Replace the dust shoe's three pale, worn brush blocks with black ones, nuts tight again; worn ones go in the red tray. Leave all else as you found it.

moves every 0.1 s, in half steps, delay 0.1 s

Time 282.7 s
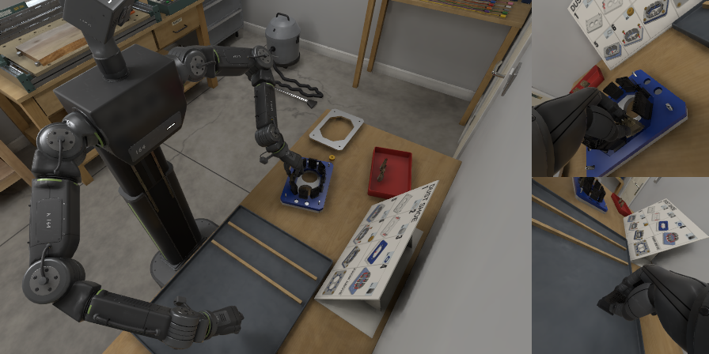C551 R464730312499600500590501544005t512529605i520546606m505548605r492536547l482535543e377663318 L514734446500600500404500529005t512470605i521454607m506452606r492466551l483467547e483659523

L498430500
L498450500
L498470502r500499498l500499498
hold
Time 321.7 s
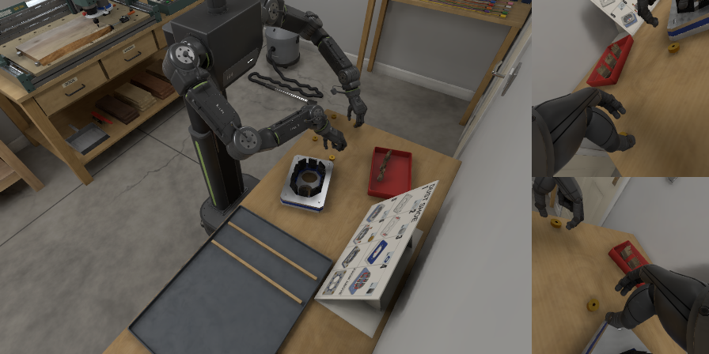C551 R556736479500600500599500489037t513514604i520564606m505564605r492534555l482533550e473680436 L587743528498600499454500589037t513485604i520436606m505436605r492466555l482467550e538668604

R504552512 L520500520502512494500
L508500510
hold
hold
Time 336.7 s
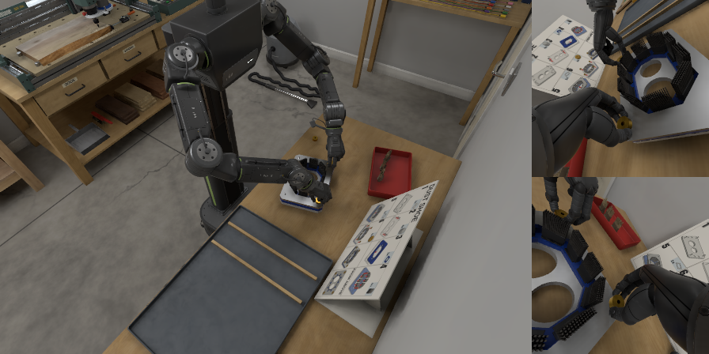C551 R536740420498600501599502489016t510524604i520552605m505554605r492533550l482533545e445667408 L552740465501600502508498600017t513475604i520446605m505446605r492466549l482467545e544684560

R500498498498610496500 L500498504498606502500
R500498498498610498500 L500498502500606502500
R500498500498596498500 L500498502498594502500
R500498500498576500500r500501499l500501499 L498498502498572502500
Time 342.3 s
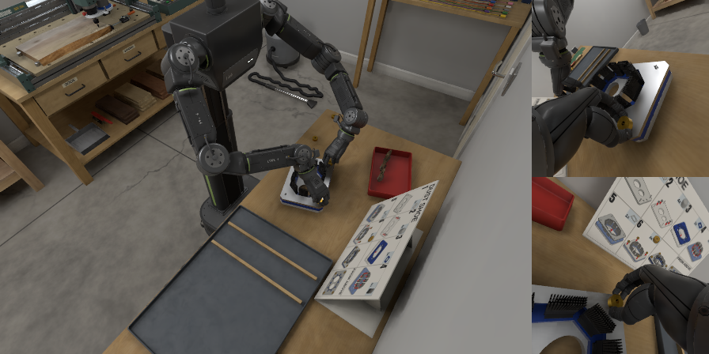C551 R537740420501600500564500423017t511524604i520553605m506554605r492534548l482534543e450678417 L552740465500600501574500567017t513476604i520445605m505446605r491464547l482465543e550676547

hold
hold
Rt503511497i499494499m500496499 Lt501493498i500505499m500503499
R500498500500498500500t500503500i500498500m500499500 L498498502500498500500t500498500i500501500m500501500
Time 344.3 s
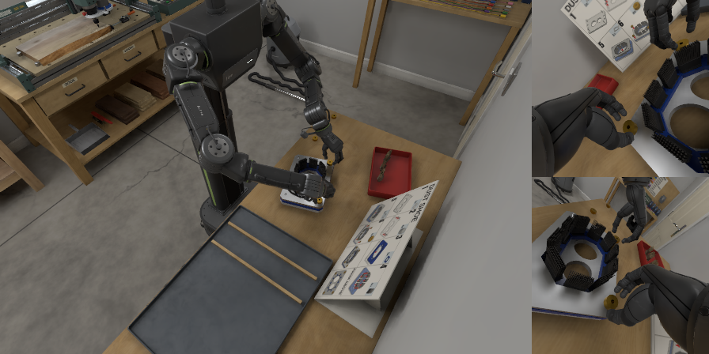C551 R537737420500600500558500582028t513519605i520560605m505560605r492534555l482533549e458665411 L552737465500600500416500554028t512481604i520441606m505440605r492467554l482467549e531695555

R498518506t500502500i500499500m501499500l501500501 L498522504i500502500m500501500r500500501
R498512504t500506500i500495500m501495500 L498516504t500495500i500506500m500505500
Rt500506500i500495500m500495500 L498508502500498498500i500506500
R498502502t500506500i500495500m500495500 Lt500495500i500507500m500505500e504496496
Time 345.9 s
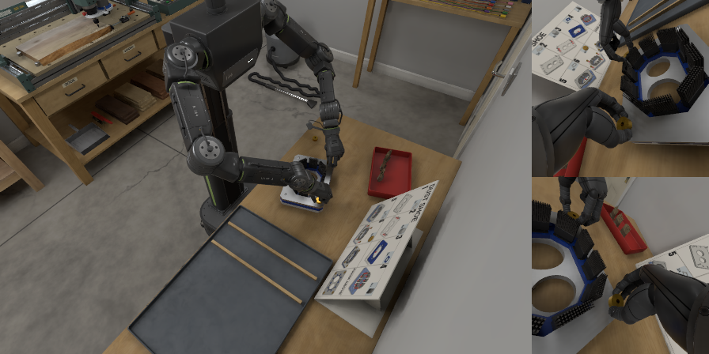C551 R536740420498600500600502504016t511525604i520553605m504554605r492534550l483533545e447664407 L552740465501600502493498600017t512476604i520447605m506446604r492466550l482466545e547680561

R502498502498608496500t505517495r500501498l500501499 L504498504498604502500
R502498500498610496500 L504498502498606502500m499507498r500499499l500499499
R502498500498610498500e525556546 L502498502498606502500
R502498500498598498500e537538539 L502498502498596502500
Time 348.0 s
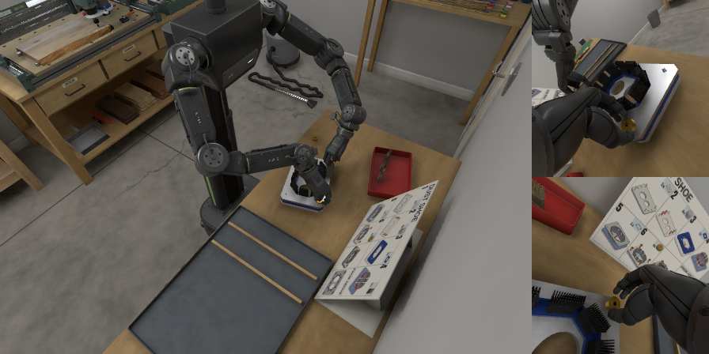C551 R537737420500600500578500438026t512520605i520558605m504559606r491536548l482535544e447673412 L553737466501600501558499581026t514480605i520442606m505442605r491464547l482464543e553672554

R494486500500368500500r500499503 L494486502498370500500r500501506l501502504
R494490500502368498500r500500502l500500502 L492488500494370500500l500501502
R496492496502376496500r500500502l501500501 L496490498494376500500m501499500
R500492492502384496500l501500501 L498494498494380498500r500500502l501501502
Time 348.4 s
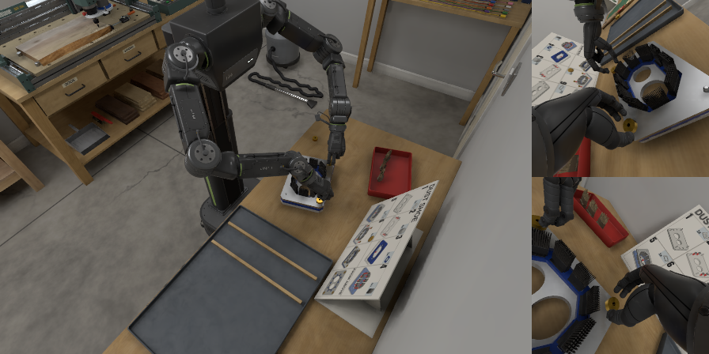C551 R536736421497600500600503502028t512519605i520559605m505559605r491534552l482533548e447661405 L552735466500600503496497600027t513481605i520441606m505441605r491466553l482467546e550676562

R504494492502388496500r500500502l500500501 L500500498496382498500r500500502
R506500496502376496500r500500502l500500501 L502506500498372496500l501501502
R504506502504368496500l500500501 L502512500498366496500
R502514506506394494500 L500520502498394496500r500501501l500500501
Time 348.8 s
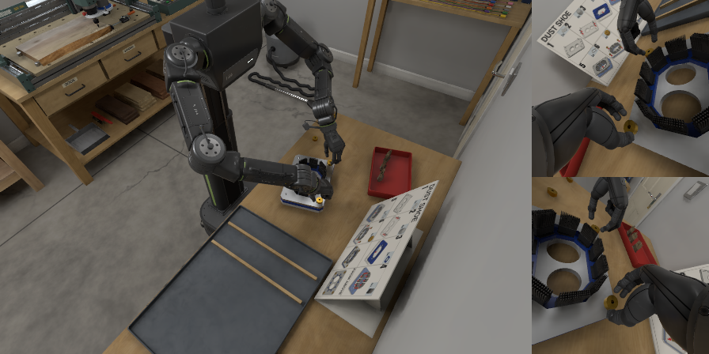C551 R536736419497600498580503559028t512518605i520559605m505559605r491533555l482533549e454662408 L552735465499600501437499578028t513481605i520440606m506440605r491466555l482468549e540688558

R500520508t500501500 L498524504500432496500
R498520506 L498524504
R498516506t500504500i500497500m500498500 L496520504t500497500i500504500m500503500l500499501
R498510504498496500500t500506500i500495500m500496500 L498512504t500495500i500506500m500505500
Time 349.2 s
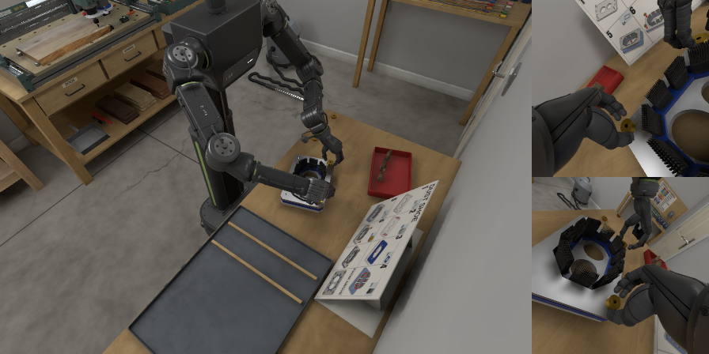C551 R537739420500600501553499584027t512519605i520559605m505559605r491534555l482533550e460666413 L552739465500600500413500549028t513480605i520441606m506440605r492467556l482468549e534692553

Ri500495500m500496500 Lt500495500i500506500m500505500
Rt500501500i500494500m500496500 L498502502500500500500t500495500i500506500m500506500
R500500502500502500500i500494500m500496500 L498502502500502500500t500497499i500503499m500502499
R498500502500514500500i500499499m500495500 L498502502500514500500t500491497i499506498m499504498r500499498l500500499
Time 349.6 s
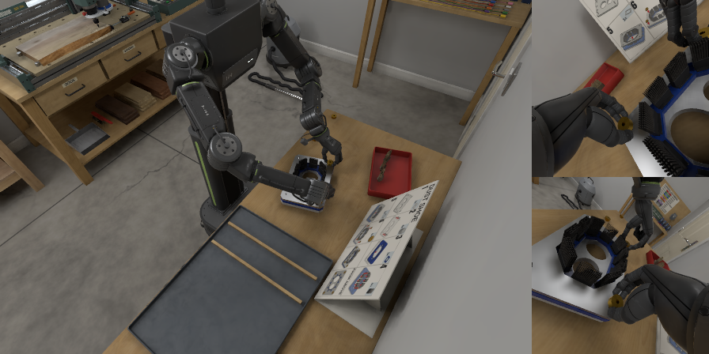C551 R537740420500600500552500585020t513522605i520553606m505555605r491534555l482533550e461666414 L552740465501600501412500548019t513477605i521445606m506445606r492467556l482467550e534693553

R498500500500530500500t500507498i499498499m500499499 L498502502500530500500t501485495i498508497m499507497r500500497l500500498
R498500500500556500500t501514496i499496498m500498498r500501498l500500498e460492475 L500500502500556500500t501484495i498509497m499508497l501500498e539472531
R498500500500578500500t502519494i498492498m500494497r500500497l501500498 L500500502500578500500i498510497m500508497r500500498l501500498
R500498500500594500500t502515496 L500500502500594502500r500500498l501500498
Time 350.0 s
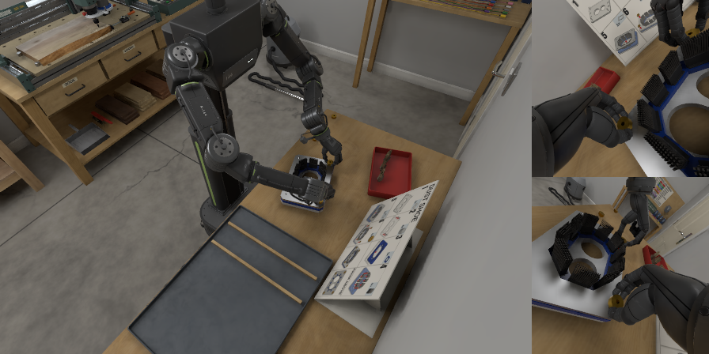C551 R537740420500600500567500574017t512524604i520553605m505555605r491534554l482533549e456665411 L552740465501600501422500563017t513475604i520446605m504446605r492466553l482467548e538690557

R500500500500602500500t502515495i498491497r500500498l501500498 L500500502500602502500i499509497r500500498
R500500502502602498500t501516495m499492497r500500498e468476477 L500500504500604502500r500500498l500500498
R498500504502602496500r500500498l500500498 L500498504500604502500
R500498504502602496500r500500498l500500498 L500500502500602502500r500500498l500500498
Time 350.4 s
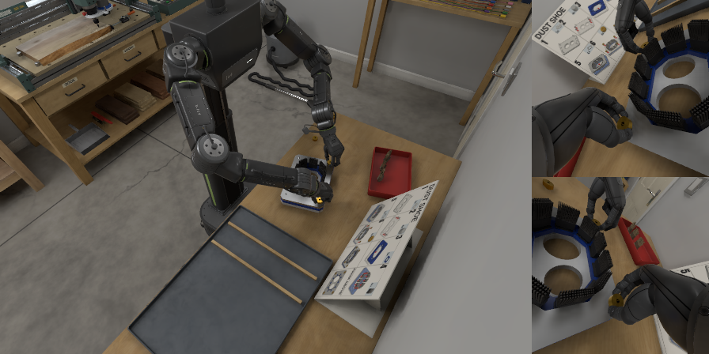C551 R537740420498600499595502530016t513525604i520553605m505554605r492534551l482533547e450661406 L552740466501600501465499594017t513475604i520446605m505445605r492467551l482467546e547681561

R500498502500604496500 L500498502498602502500
R502498500500606496500r500501498l500501498 L500498502498604502500
R502498498498608496500 L502498502498604502500r500499498l500499499
R500498498498608496500 L502498502498606502500
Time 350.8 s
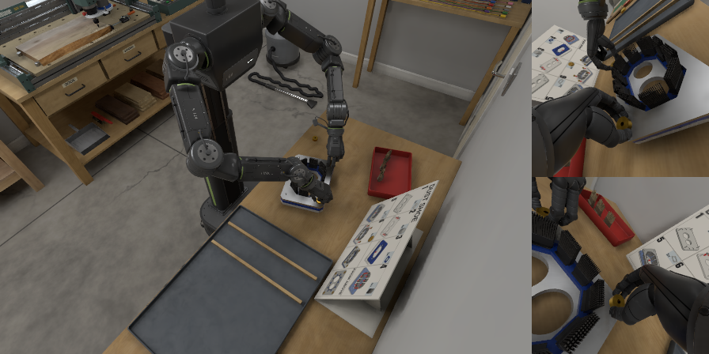C551 R537740421499600501597502478016t511525604i520552605m505555605r492534549l482534544e446670410 L552740466501600502519498598017t513475604i520447605m505445605r492467549l482467544e554671557

R500498498496606498500t504516496r500501498l500501499e531546543 L500498502498604502500
R500498498498590500500 L500498502498588502500
R500498498498568500500 L500498500498566502500
R500498500498542500500 L500498500498540502500
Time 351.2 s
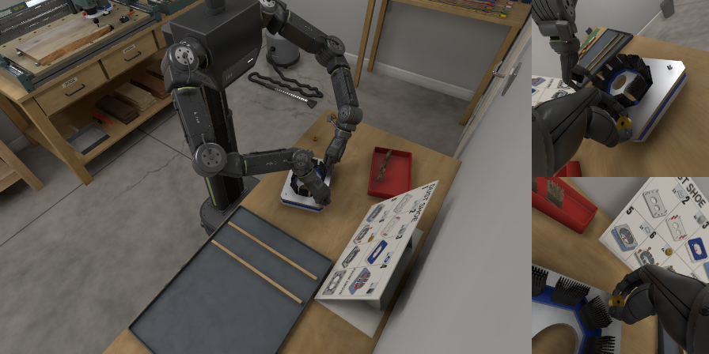C551 R537740420500600501573501432016t512524605i520552605m505554605r492535547l482535543e450676415 L552740466501600501565499576017t513475604i521446605m505445605r492466548l482466544e554671548

hold
L498498502
hold
hold
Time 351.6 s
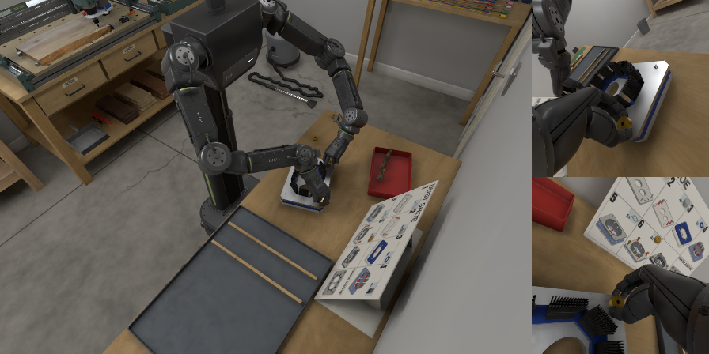C551 R537740420500600501563500423016t512524605i520552605m505554605r492535547l482535543e451677417 L552740466500600500574500567017t514475604i521446605m505445605r492466548l482466544e553671546

Rt502514496i499494498m500494498r500501500 Lt499488497i498507498m500507498r500499500l500499499
R498498500500498500500t501505499i500498500m500498500 L498498502502498500500t500496499i499503499m500503499l500499500
R498492500500494500500t500499500i500501500m500501500r500499500 L498492502500494500500t500501500i500499500m500499500r500501500l500501500
R498484500500486500500t500499500i500501500r500499500 L498486502500488500500t500501500m500499500r500501500l500501500
R498478500498474500500t500499500i500502500m500502500e490478478 L498478502500474500500t500501500i500498500m500498500
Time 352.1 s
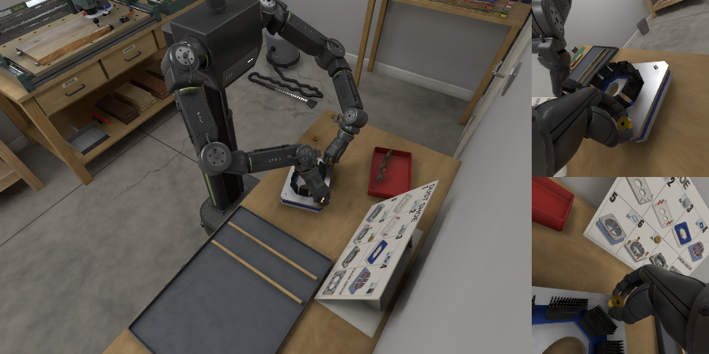C551 R537740420500600501565500424019t512522605i520553605m505555605r492535547l482535543e451677416 L552740466500600500573500568020t514476604i520445605m505444605r492466548l482466543e554671547

R498472502498456500500t500499500i500502500m500503500 L498472502500456500500t500502500i500498500m500498500
R498476502500426500500t500496500i500504500m500504500 L498476502500426498500t500503500i500497500m500497500
R496480502500398500500i500504500m500502500r500500502l500500501 L498480500500400498500i500497500m500499500r500500501l500500501
R494486502502380500500t500498500i500504500m500501500r500499503l501498503 L496486500498382500500m500499500r500500503l500500503e499508560
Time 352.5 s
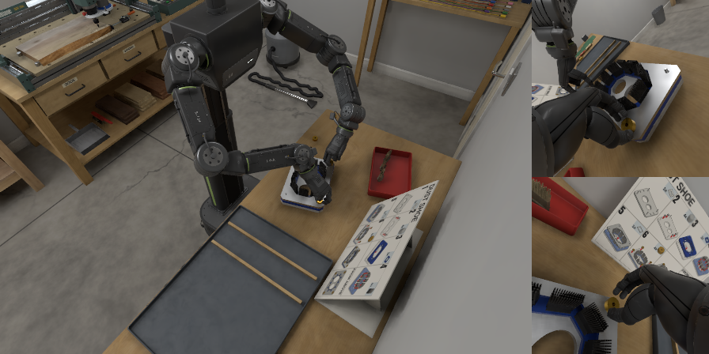C551 R537736420499600500582501443025t512519605i520556605m505559605r492535547l482535543e447671411 L553737466501600502553498585025t513479604i521442605m505441606r492466548l482466543e556669554

R492488502502372498500l500498504e495420454 L492488498496376500500t499502500r500501503e483530550
R494490500502374498500r500499505l500499502e517416464 L492488498494374500500r500500505l501501505
R498492496502382496500l500500501e532434479 L496492496494378500500
R502492492502390496500m500501500l500500501 L500496498494384498500
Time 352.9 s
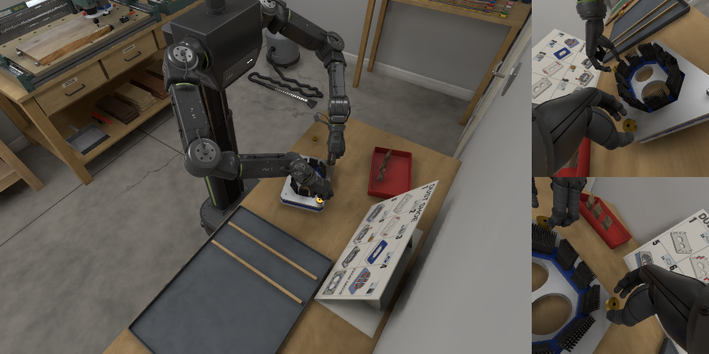C551 R536736421497600500600503507028t512518605i520559605m505559605r492533552l482533546e447660405 L552735466500600503492497600028t513481604i520440605m505440606r492467552l482467548e552674561

R504496494502390496500r500500502 L502500498496384498500r500500502l500500501
R504502498502376496500l500500501 L502508500498372496500l500500501
R502510504504372496500l500500501 L500514502498370496500
R502516508506402494500l501500503 L498520502500402496500
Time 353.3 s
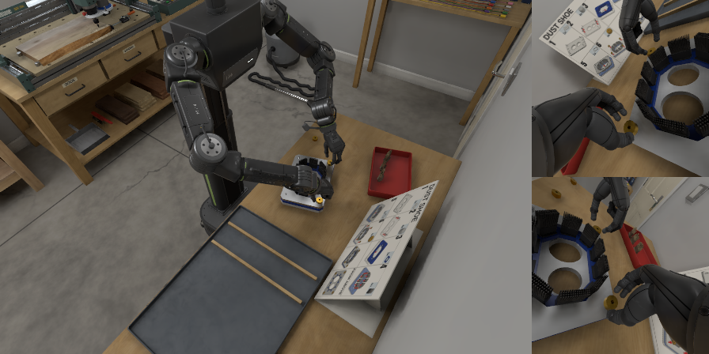C551 R536736419497600498578503562029t512518605i520559605m505560605r492533555l482533548e455662409 L552736465499600501435499576028t513481604i520440605m505440606r492467555l482467550e543685557

R500520508 L498524504500442498500
R498520508 L498524504
R498516504t501506499i500496500m500497500 L498518504t500496500i499504500m500504500
Rt501507499i500495500m500496500 L498510504t500495500i499505500m500506500
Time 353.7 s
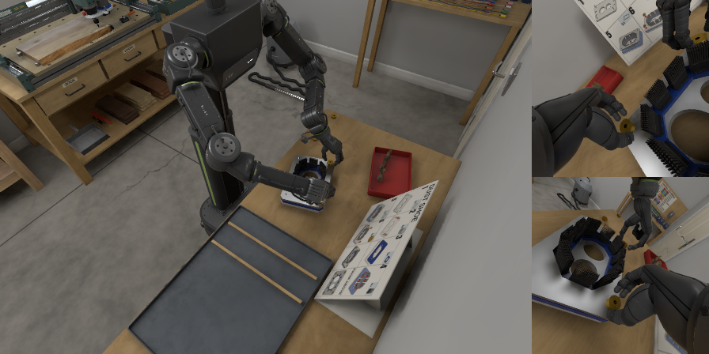C551 R537739420500600501554499584028t512519605i520559605m505560605r492533555l482533550e460666413 L552739465500600500413500550028t513481604i520440605m505440606r492467555l482467550e537690553

Rt500506500i500495500m500496500 Li500505500
Rt500499500i500495500m500496500 L498502502t500501500i500505500m500506500
R500500504498504500500t500499500i500495500m500496500 L498502502500504500500t500499500i500501500m500501500
R500500504500516500500i499500500m500495500 L498502502500516500500t501493498i499503499m500503498l500500499
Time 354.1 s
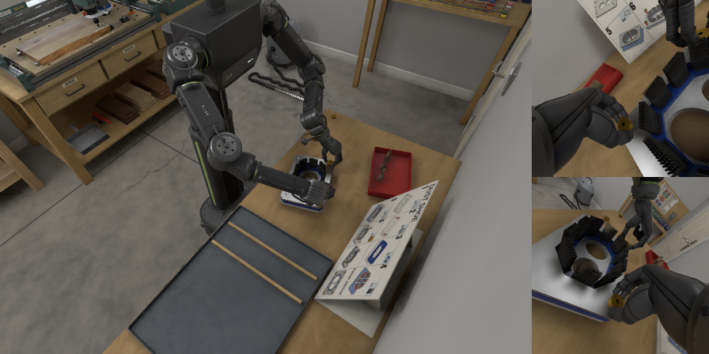C551 R537740420500600501553499585020t512521605i520554606m505555605r492533555l482533550e461666414 L552740465500600500413500550020t512478604i520445606m505446606r492467555l482467550e537690553

R498500502500534500500i500501500m500495500e476494482 L498502502500534500500t501486496i499506498m500506497r500500498l500500498e524482518
R498500500500560500500t500504499i500497499m500500499 L498500502500560500500t502483495i499508497m500508496l501500498
R498500500500582500500t501512497i499493498m500498498r500501499l500500499 L498500502500580500500m500507497r500500497l501500498
R498498500500594500500t502517496i499491498m500494497r500500498l500500498 L498498502500594500500t501485496i499509498l501500498
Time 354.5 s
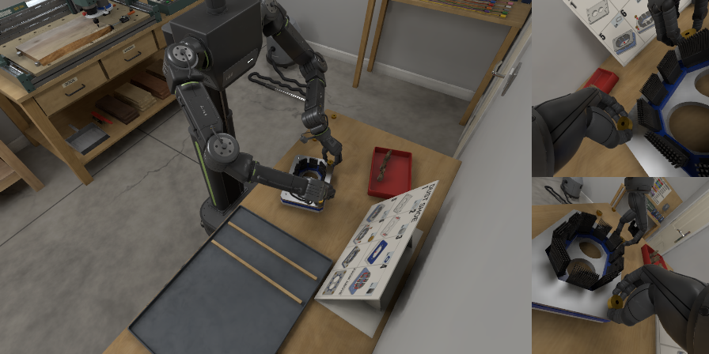C551 R537740420500600500569500573019t512521605i520553605m505553605r492533555l482533550e456665410 L552740466500600501424500566017t513476604i520446605m505447605r492467553l482467548e542687557

R498498500500598500500t503517495i498491497m500492497r500500497 L498498502500598500500m500507498r500500498l500500498
R498498502502596498500i498491497l501500498 L500498502500596502500r500500498l500500498
R498498504502594498500i498490497m499491497r500500498l501500498 L500500502500594502500
R498498506502596496500t501515496r500500498 L498500502500596502500i499509497m500508497r500500498l500500498e554426485
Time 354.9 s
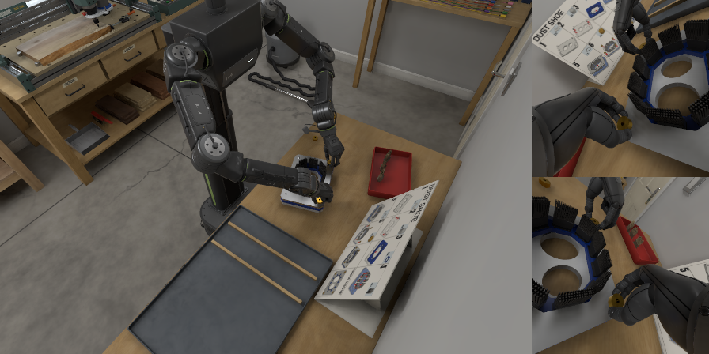C551 R537741420498600499596502529017t513523604i520552605m505553605r492534552l483533548e451659406 L552740466501600501467499594017t512475604i520445606m505446605r492467551l482467546e549678560

R498498504502600496500r500500498l500500498 L498500502500598502500
R500496502500604496500 L500498502500600502500
R500496500498608496500t504515495m500491496r500500498l500500498 L502498502498602502500t503485495r499499499l500499499
R500496498498608496500 L502498502498604502500
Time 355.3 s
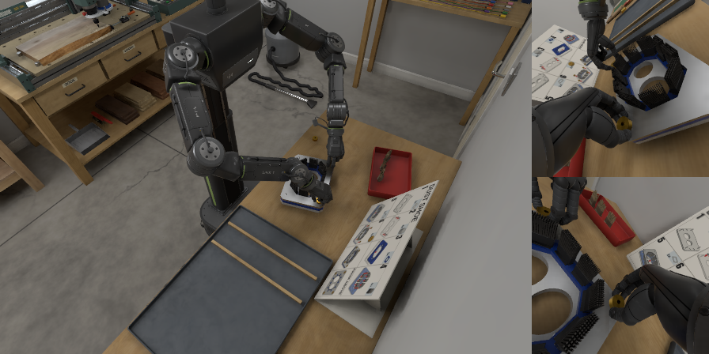C551 R537740421499600501598502479016t510523604i520551605m504554605r492533550l483533546e447668409 L552740466501600502518498598017t512476604i521446605m505447605r492467549l482467544e556668556

R500498500498608498500 L500498502498604502500
R500498500498590498500t504515496r499501499l500501499 L498498500498590502500t502486496i498510497r500499499l500499499
R500496502498570500500 L498498500498568502500
R500496502498542500500 L498498502498542502500
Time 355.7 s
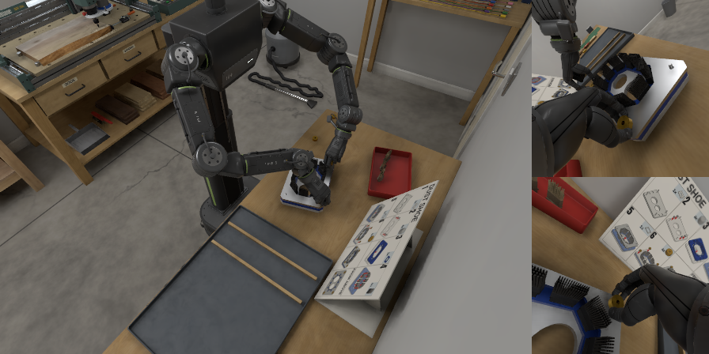C551 R537740420500600501574500432016t512523604i520551605m505553605r492534548l482534544e450675415 L552740465501600501564499577017t514475604i521445605m505447605r492465548l482466543e555668548

hold
Rt504517495i498493497r500501499l500501499
R498498502500504502500 Lt500486496r500499499
Rt504515496m500493497r500501499
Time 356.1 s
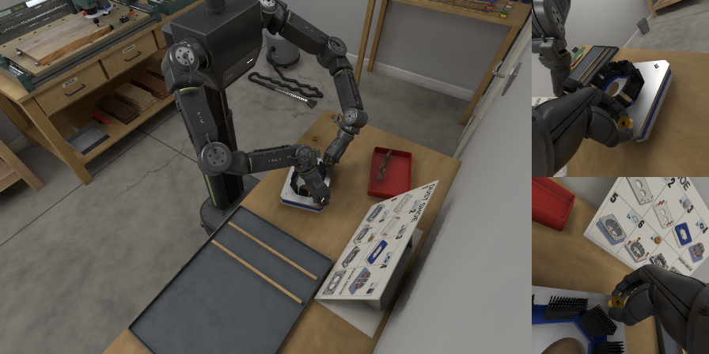C551 R537740420501600500564500423017t512522604i520551605m505553605r492535548l482535543e451677416 L552740465500600500574500567017t514475604i520445605m505447605r492465548l482465543e554669546

R498498502500502500500t503512497i499495498m500495498r500501499
L498498502
Rr500501500
Rt502510498i500495499m500495498 Lt500488496i498509497m500506498
Rt501504499i500498499m500498499 Lt500495499i499504499m500502499
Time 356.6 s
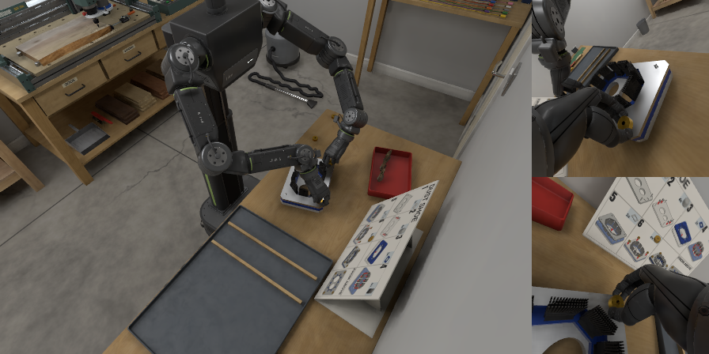C551 R537740420500600500563500423017t512522604i520552605m505553605r492536547l482535543e451677416 L552740465500600500574500567017t514475604i520445605m505447605r492464547l482465543e554669546

R500496502500498500500t500499500i499500500m500501500r500499500 Lt500501500i500499500m500499500
R500492502500494500500t500499500i499501500m500501500 L498494502500496500500m500499500
R500486502500488500500t500498500i500502500m500502500 L498486502500490500500t500501500i500498500m500498500
R498478502500478500500t500498500i500503500m500502500 L498478502500476500500t500502500i500498500m500498500
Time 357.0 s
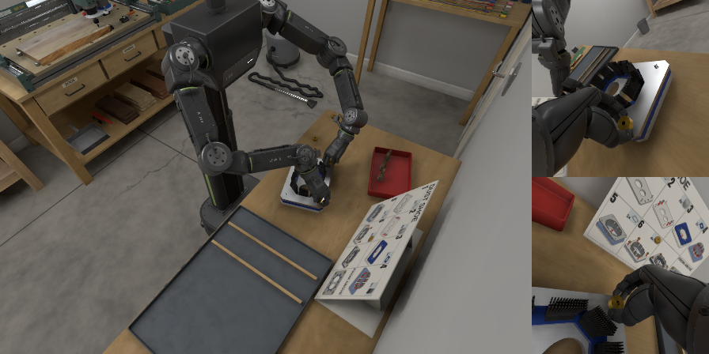C551 R538740420500600500565500424021t512520604i519553605m505555605r492535547l482535543e451676416 L552740465500600500573500569021t514477604i520443606m505445605r492464547l482465543e555669546

R496474502500462500500t500497500i500504500m500504500 L498474502500462500500t500503500i500497500m500497500
R496476502500434500500i500504500r500500501l500500501e475462462 L498476504500434500500m500497500
R494480502500408500500t501500500i500504500m500503500r500499503l500498502e471448455 L496482504500408498500m500497500r500502502l501502502
R494484502500386500500l500499502e475434452 L494486502500388500500t499501500r500502505l500501504e507492556
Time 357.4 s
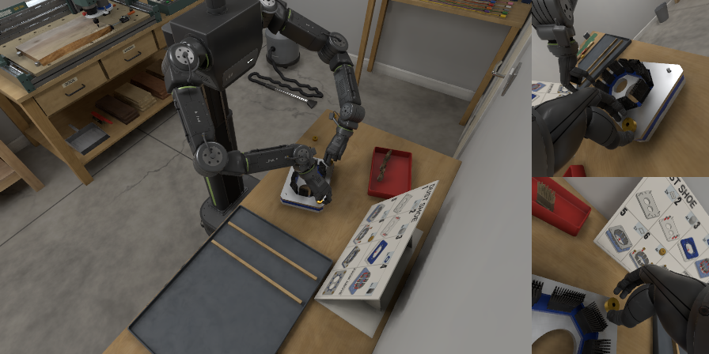C551 R537736420500600500584500446028t512518604i519558605m505559605r492535548l482535544e448671411 L553737466501600502550498587026t514480604i520440606m505441605r492465547l482466543e557666553

R492488502500376500500m501501500r500499505l501499504e489426456 L492486500498378500500r500501504e493518552
R492490502502374498500 L490488498494376502500r500500503l500500502
R496492498502382498500l500500503 L494490498494378500500l500500503
R500494492502390496500i501500500r500500502 L500494498494384498500r500500502
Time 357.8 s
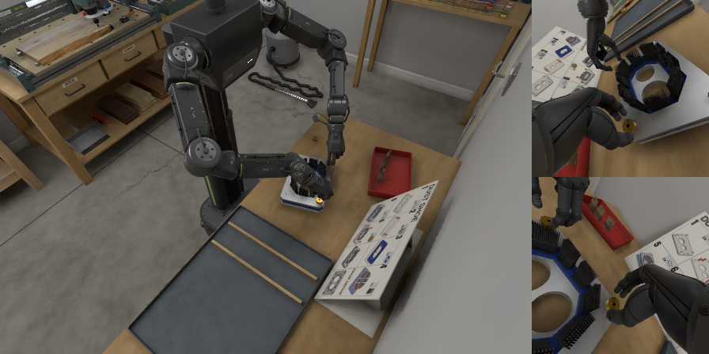C551 R536736421498600500600502509028t513519604i519559605m505560605r492534553l482534548e447660405 L551735466500600503489497599027t513480604i520440606m505441605r492466552l482467547e555671560

R504494492500396496500r500500502l500500501 L502498498496388496500
R504500496502384496500 L502504500498380496500r500500502l500500501
R504506502504370496500r500500501l501499501 L500510500498368496500r500500502e435574447
R502514508506390496500l500500501 L500518502498388498500
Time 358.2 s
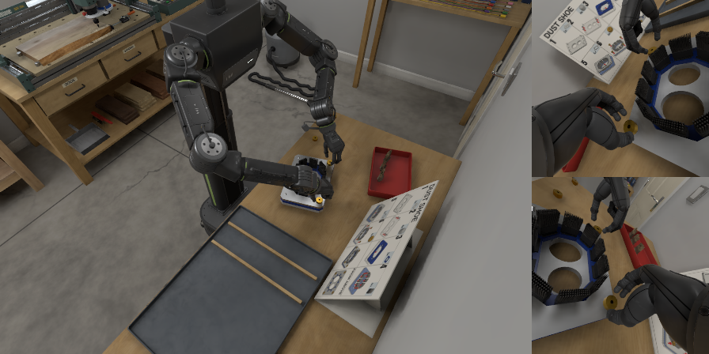C551 R536736419497600498578503563028t513519604i520559605m506560605r492534555l482533549e453661407 L552736466499600501434499575028t513480604i520440606m505441605r492466554l482467549e546682558

R500520510506428494500l500500501 L500524504r500500501l501501501
R500520508 L498524504500464498500
R498518504500486498500t500502500i500498500m500498500 L496522504t500499500i500503500m500502500
R498510502t500505500i500495500m500495500 Lt500496500i500506500m500505500
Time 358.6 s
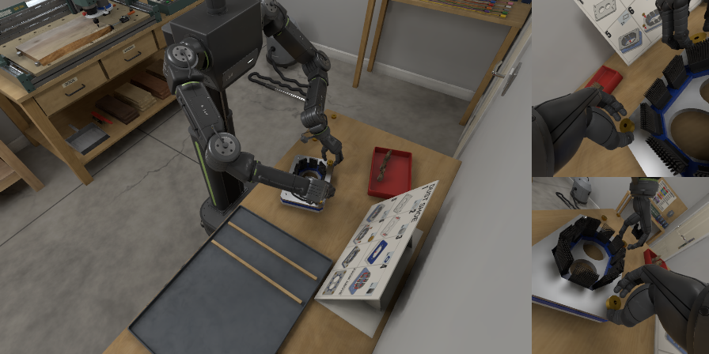C551 R537739421500600501554499584027t513519604i520559605m506559605r492534555l482533550e460665413 L552739466500600500414500550027t513480604i520441606m505441605r492466555l482468550e541687553

Li500506500m500505500
R498502502t500502500i500495500m500495500 Lt500496500i500506500m500505500
Rt500499500i500495500m500495500 Lt500501500i500502500m500501500
R498500504500512500500t500502500i499499500m500499500 L498500502500510500500t500495499i499504499m500503499
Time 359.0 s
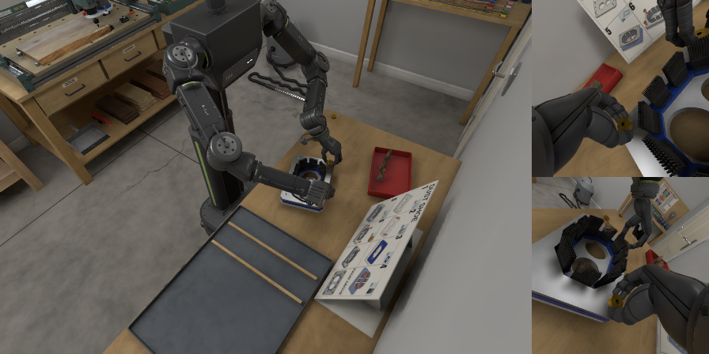C551 R537740420500600500554500584020t513521605i521553606m506554606r492534555l482533550e461666413 L552740466500600500413500550020t513478605i521446606m505445606r492466555l482468550e541687553

R498500502500526500500t501510498i499497499m500498499r500500499l500500499 L498502502500526500500t501488497i499506498m500506498r500500498l500500498
R498500500500550500500t501517496i499495498m499496498r500500498l500500498 L498500502500550500500t501483495i498509497m500508497
R498500500500574500500t502519494i499493497m499494497r500500497e455482469 L498500502500574500500m500507497r500500497l501500498
R500500502500590500500t503517495m499493497l501500498 L500500504500590500500t501484495i499509497m500509496l501500498
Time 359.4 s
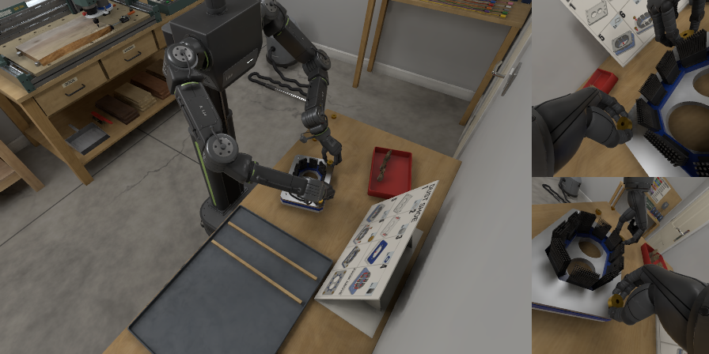C551 R537740420500600500570500571017t512524604i520553605m505554605r492534553l482533548e456665411 L552740465500600501425500567017t513476604i520447606m505446605r492466553l482468548e543685556

R500498502500598500500i498491497m500492497r500500498l501501498 L500500504500598500500r500500498
R498498504502598498500r500500498e478464474 L500500504500598502500r500500498l500500498e552434517
R498498506502594498500r500500498l500500498 L500500504500596502500
R498498506504594496500 L500500504500594502500r500500498l500500498
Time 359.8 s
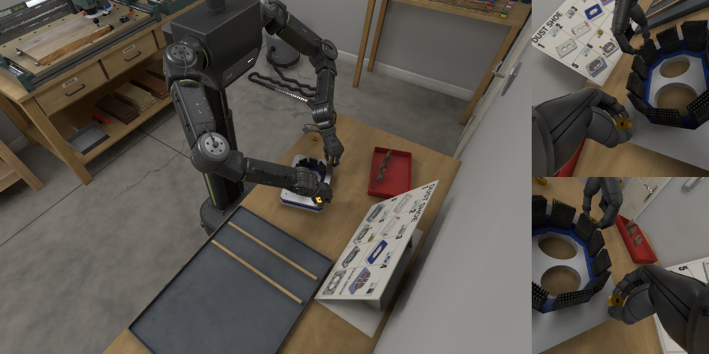C551 R537741420498600499596502528017t513524604i520554605m505553605r492534551l482534546e451659406 L552740466501600501468499595017t513475604i521447605m505446605r492467551l483467546e551676559

R500498506502596496500t501516495r500500498l500500498 L500500504500596502500
R500498504500602496500 L502500504500600502500m500509497r500500498l500499498
R502498502500606496500 L504498504500602502500
R502498500498608496500t505516495r500501499l500501498 L504498502498602502500
